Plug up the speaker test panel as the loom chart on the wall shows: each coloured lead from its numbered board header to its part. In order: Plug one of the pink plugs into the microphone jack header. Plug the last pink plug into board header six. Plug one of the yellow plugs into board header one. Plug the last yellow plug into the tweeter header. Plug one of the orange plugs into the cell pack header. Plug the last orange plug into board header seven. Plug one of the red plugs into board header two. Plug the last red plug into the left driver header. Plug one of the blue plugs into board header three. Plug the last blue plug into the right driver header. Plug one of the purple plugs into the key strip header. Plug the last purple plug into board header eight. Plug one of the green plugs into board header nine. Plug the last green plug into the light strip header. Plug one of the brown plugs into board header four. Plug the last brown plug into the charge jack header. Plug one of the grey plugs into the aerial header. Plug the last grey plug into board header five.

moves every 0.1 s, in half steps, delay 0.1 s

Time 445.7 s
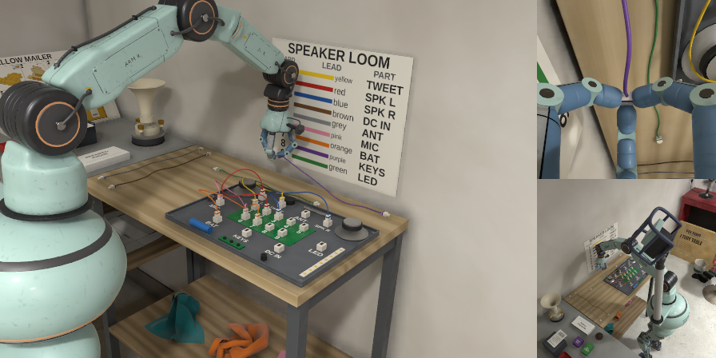C522 R506624601497600506400497494008t500487632i512507632m491505630e455522541

R509450486498566501500t500510493i488489489
R511450488497566500500
R512450487497568500500
R512450484498570501500
R512452484498568501500
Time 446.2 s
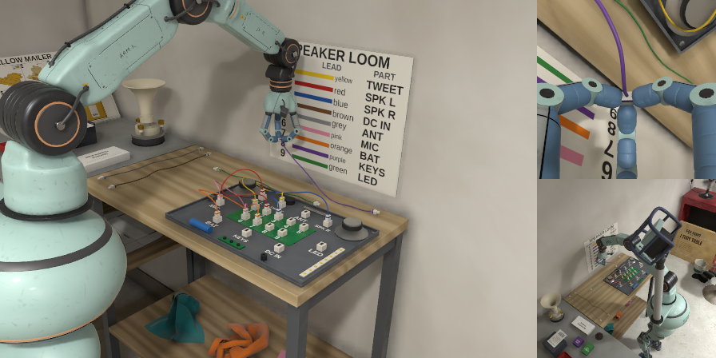C522 R509610597500600505417497555008t500487632i512507632m492505630e453514537

R512452484498566501500
R514452483498568501500
R514454483498566501500
R514456480498566501500
R519456479498566501500
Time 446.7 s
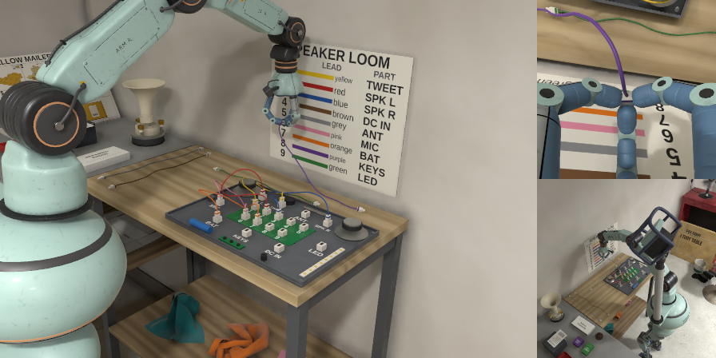C522 R513597592502600503466498594008t500487632i512507632m492505630e452508533

R519456479498568501500
R519458476498568501500i488488488
R519458476498566501500
R520460474498566501500
R522460473498568501500m506498497
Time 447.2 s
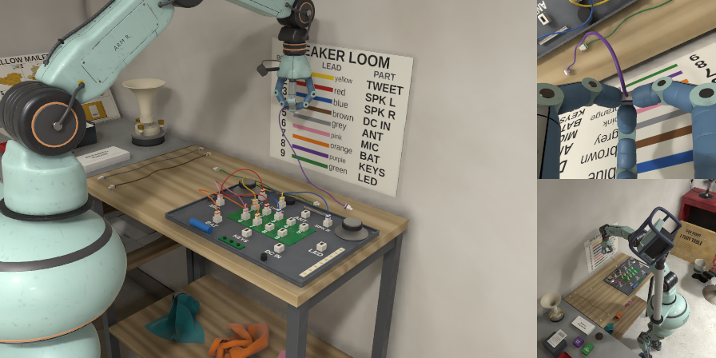C522 R518585586502600500530499596008t500487632i512507632m492505630e453506529

R523462472500568503500
R523464469501568502500
R523466469501566502500
R525466468501566502500
R526464469500568500500
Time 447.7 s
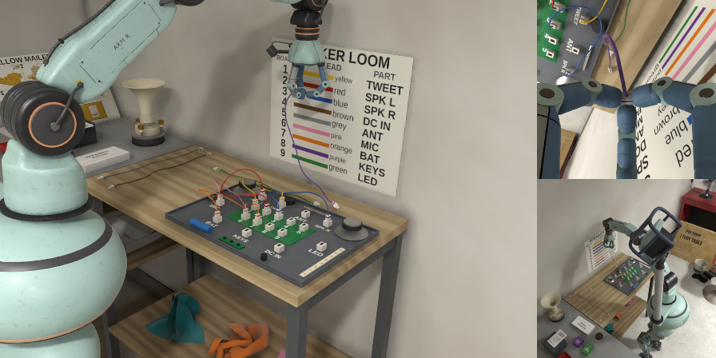C522 R525575577501600500581499558008t500487632i512507632m492505630e456505525

R525462468498564501500
R527450464500556503500
R528440462501544502500m505498498
R525436471500526500500t501509494i490489490m502499500
R516440481t501510493i489488488m504499498
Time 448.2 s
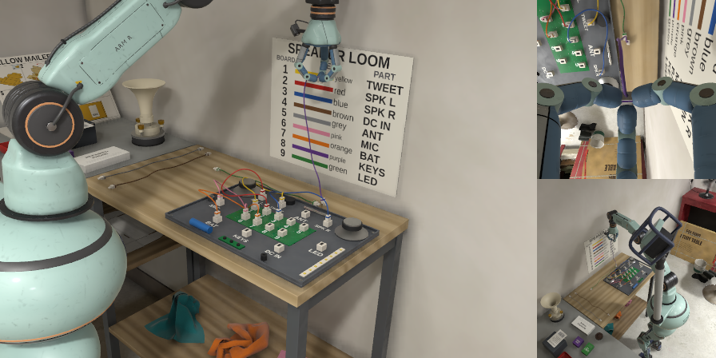C522 R532561568500600500599500516008t500487632i512507632m492505631e460506521

R506456492i488487488m505498498
R496470501
R468484528t501509494i490488489m502500500
R442496553t501507495i491491491m500501501
R429500564
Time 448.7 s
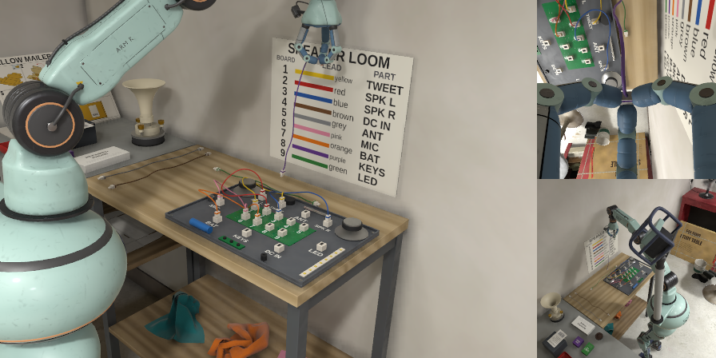C522 R526553573500600500599500516008t500487632i512507632m492505631e457505523

R426498564i490490491
R428498563i490490490
R428500563
R428500563
R426500564
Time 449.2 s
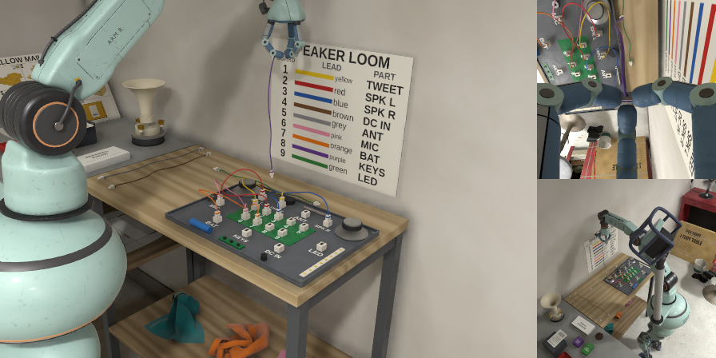C522 R506553590500600499599500516008t500487632i512507632m492505631e446499529

R428500563
R432500562
R444500551
R455500531
R445500498
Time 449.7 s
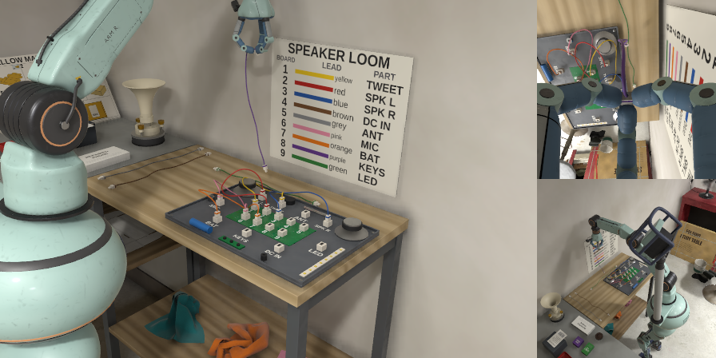C522 R489553605500600499599500516008t500487632i512507632m492505631e439499535

R428498469
R419496456t501508494i490489489m501500500
R420498453t501509494i488488488m502499499
R421498455t501510493i487488487m503498498
R419498456t501510493m504498498
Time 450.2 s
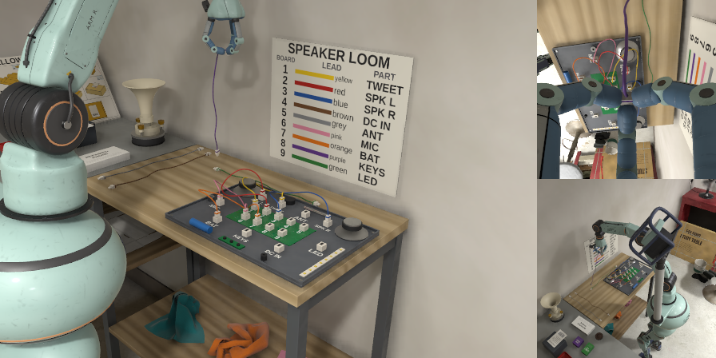C522 R468553594501600500599499516008t500487632i512507632m492505631e424482520

R418498455i488488487
R419498456
R419498456
R424500458
R437500464
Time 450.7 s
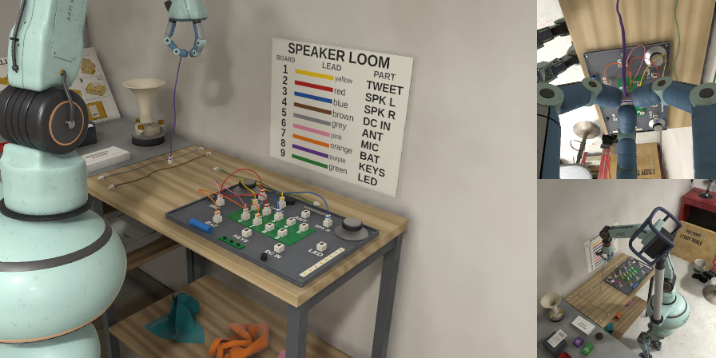C522 R446553581501600500599499516008t500487632i512507632m492505631e411473504

R455498476
R477500488
R495500497t501509494i490489489m501500500
Rt501507495i491490491m499501501
hold
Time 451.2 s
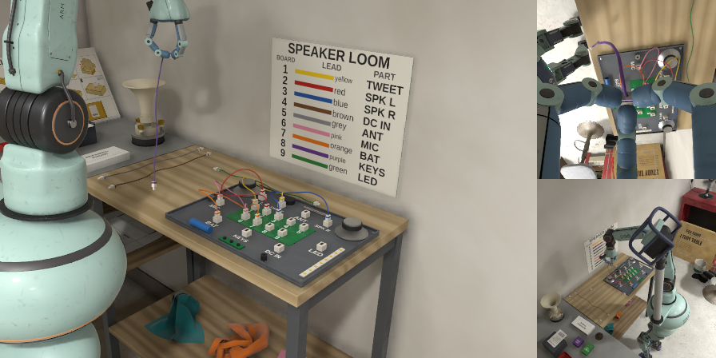C522 R440553578500600500599500516008t500487632i512507632m492506631e409472499

Ri490490490
R502510499
R505526493
R511542485
R519552476
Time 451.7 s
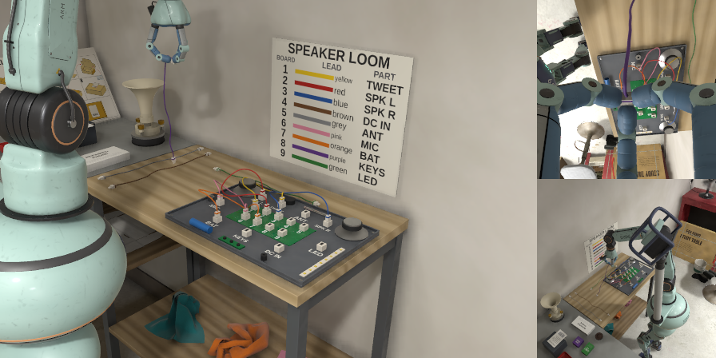C522 R441558576500600499599500516009t500487632i512507632m491506631e409472500

R531554460
R545550445502500499500t501509494i489489489m502499500
R553546436i488488487m503498499
R554542432t501510493i487487486m505497498
R554542432t501510493i488488487
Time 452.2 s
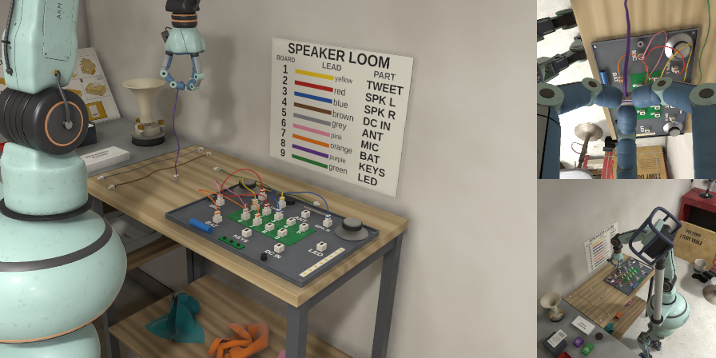C522 R453572561500600500599500516008t500487632i512507632m491506631e410472497

R551544434t501510493m504498498
R551552434500498500500t501510493
R551556437501496502500
R548562440504496502500
R544566444505494503500
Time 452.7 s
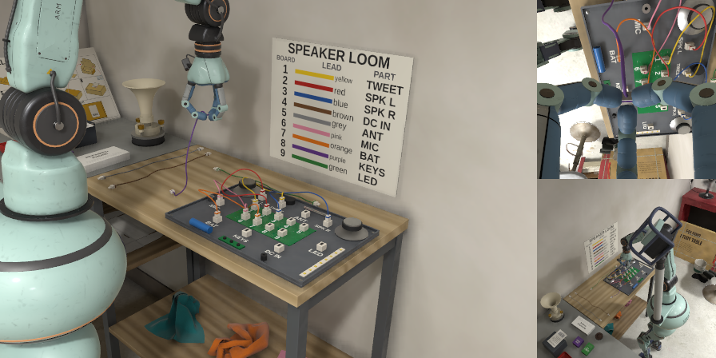C522 R467587544498600503598502518008t500487632i512507632m492506631e416473497

R543570446505492503500
R542574450507492505500
R537580452505494506500
R534580457505494506500t501510493i488488487m503498499
R531582460507492505500
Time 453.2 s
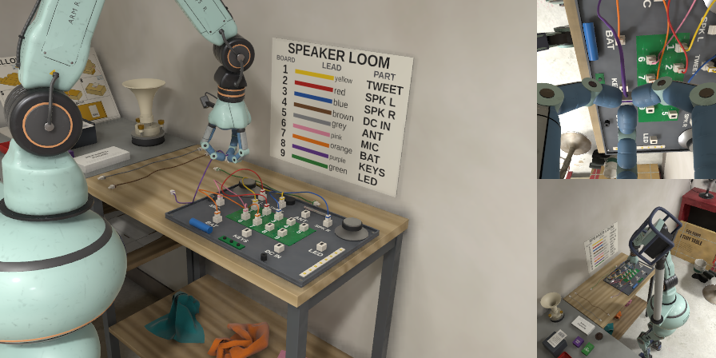C522 R478608531491599508597506525008t500487632i512507632m492506631e433479502

R531580462505492503500
R526572466504494505500
R522562473503496503500t501510493m502499500
R514548480
R509532486502500499500
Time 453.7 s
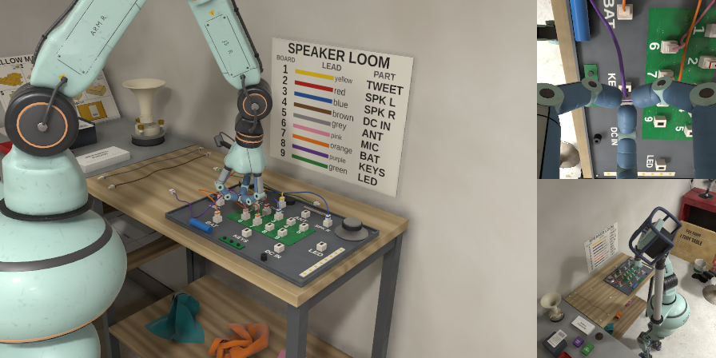C522 R484626523487598512595509530008t500487632i512507632m492506631e451489503

R505518493t501508494i489489489m500500501
Rt501507495i491491491m499500501
hold
Ri490490490
Rt501508495
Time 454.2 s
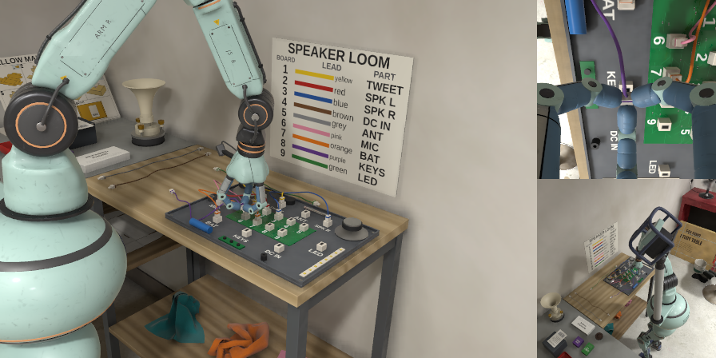C522 R485628522487598512595508530008t500487632i512507632m491506631e453491503

R500510500t500506496i493492493
R497528503t500505497i494493494m499501501
R495540504t500504497i495494495m498501501
R494546502t500503498i495494496
R496542501i496495496
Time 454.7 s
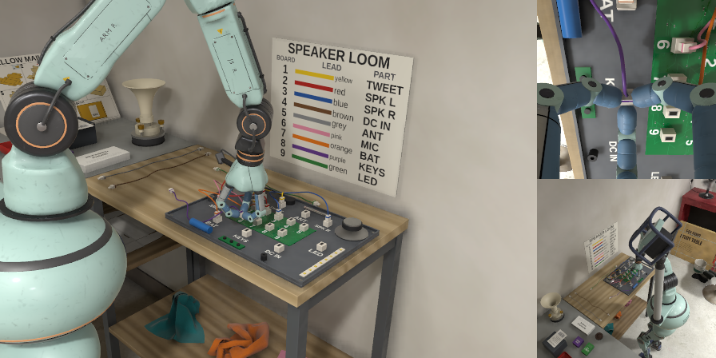C522 R484636522487598512595509530010t500487632i512507632m490506632e458496505

R498536501
R502522499t500503498
R503510497i497496497
R505502496
R505500496499502498500t500504498i496495497
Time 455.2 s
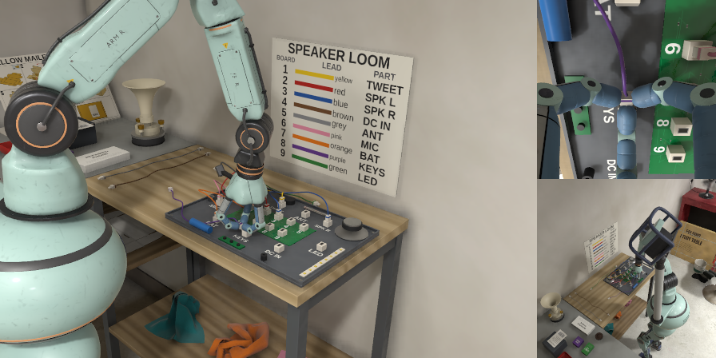C522 R484641522488598512595508530009t500487632i512507632m491505630e461499506

R506498495497502497500t500505497i495494495
R506496495497500497500t500504497
R506496495497498497500
R506496495496500495500t500504497i495496496m503498497
R506496495
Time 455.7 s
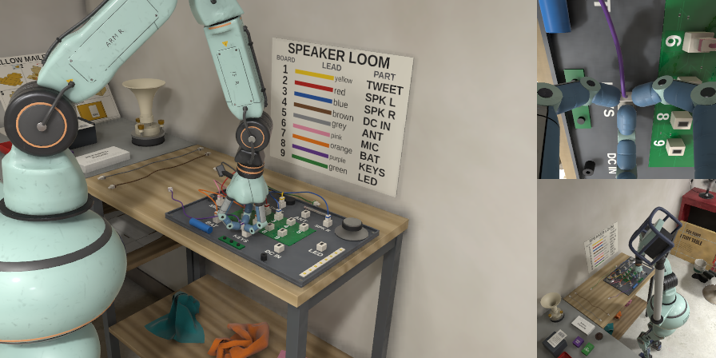C522 R486641521491599509595506529011t500486633i513506632m490506631e460498506

R505496496497500497500
R506496495496500495500
R506498495496500495500
R505498496497500497500
hold
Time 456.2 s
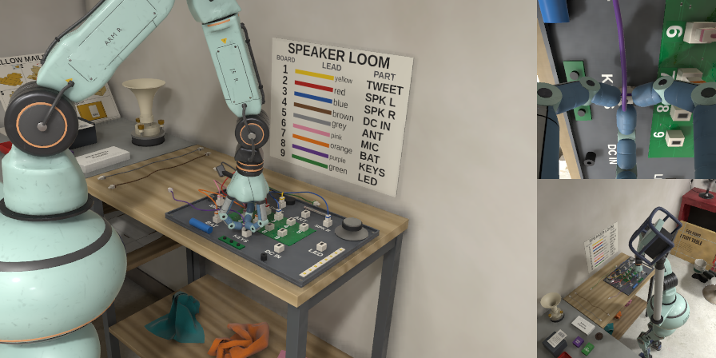C522 R487640520494600507596504529009t500486633i513507632m492504629e459497507

R500500500
R497500503
R495496504
R497492503t500504498i496496497m498501501
R500490500t500502499i497497498m497501502
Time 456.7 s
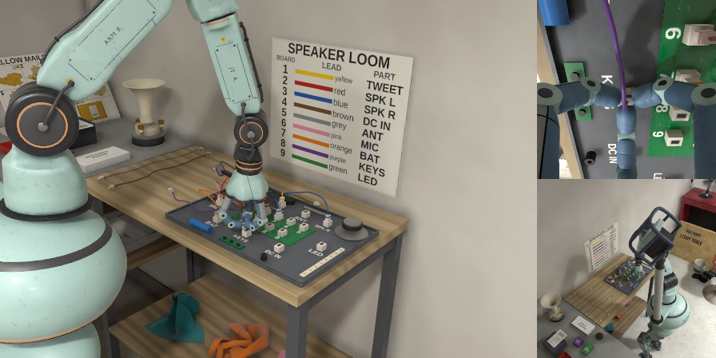C522 R486639521494600507596504529008t500486632i512507632m492505629e458497507

R503490497
R505492493t500502499
R506494492
R508496493
R506498495
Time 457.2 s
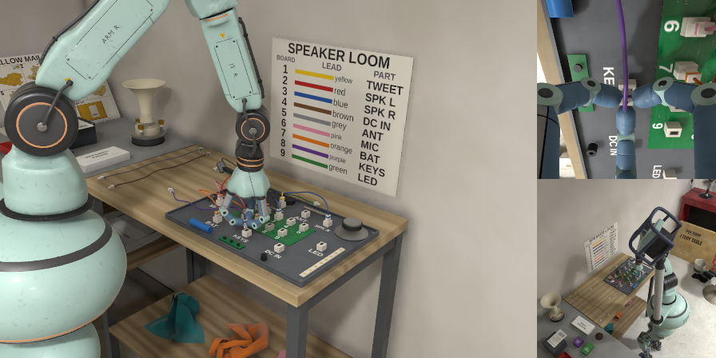C522 R487637519494600507596504529010t500486632i512507632m490505631e457496505

R505500496
hold
hold
hold
R500506500501498504500
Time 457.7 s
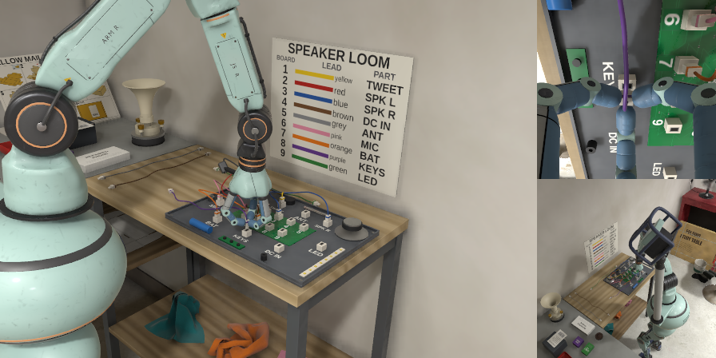C522 R488637519494600507596504529010t500486632i512507632m490505631e458496505

R501510502504498510500
R503510500502498509500
R502506499
R500504500
hold
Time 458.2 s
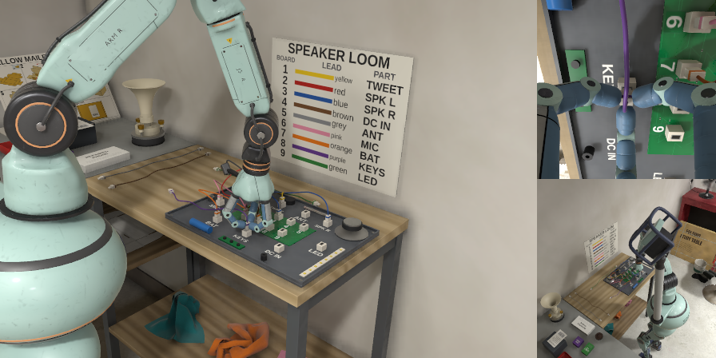C522 R488639519488599508595509531010t500486632i512507632m490505631e460498505

Rt500503499m501500500
Rt500504498i496496498
Rt500505497i495495496m503499498
Rt500508495i491492493m507496495
R498502501t500511493i487490490m511494492
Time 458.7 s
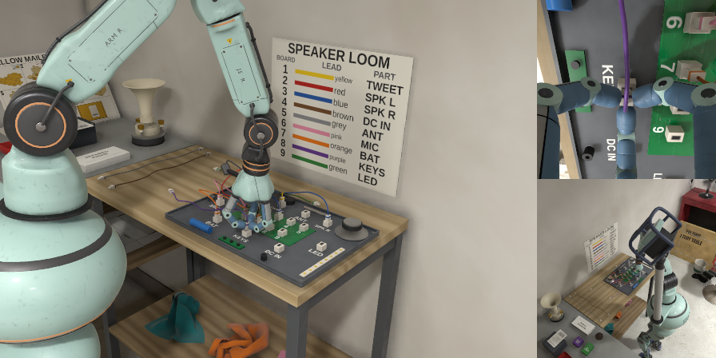C522 R488639519488599508595509531008t500487632i512508632m493504629e460498505

hold
R500502500i486489489m507496495
hold
hold
R500504500
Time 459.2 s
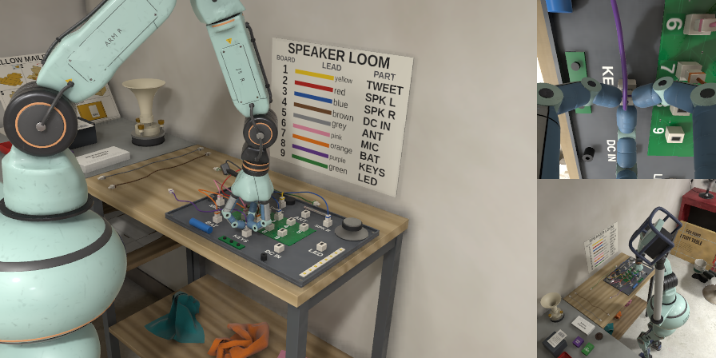C522 R488639519488599508595509531007t500487632i512507632m494504628e460498505

hold
hold
R502504499
R502506499
R503506497
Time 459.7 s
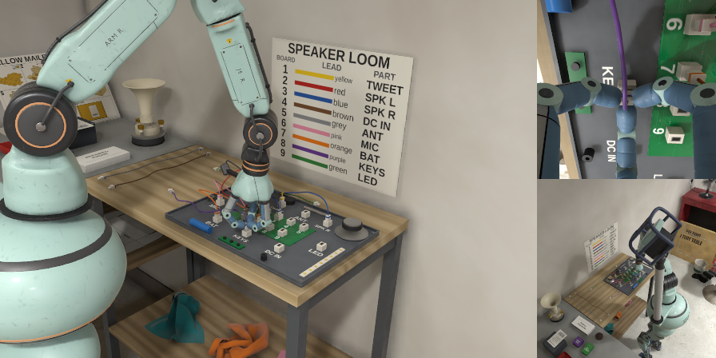C522 R488639519488599508595509531007t500487632i512507632m494504628e460498505

R503508497
R503510497
hold
R503508497
hold
